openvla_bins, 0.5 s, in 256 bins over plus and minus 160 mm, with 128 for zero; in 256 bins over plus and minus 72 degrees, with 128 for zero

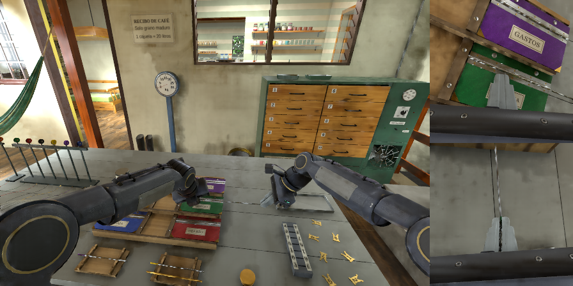R 178 215 689, -44 67 59, 12 -61 78, 2. L -65 207 698, 14 55 82, 96 -28 2, 0. Camera 530, 0 -91 -41

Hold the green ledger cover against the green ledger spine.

120 127 130 128 128 128 0 128 128 128 128 128 128 0
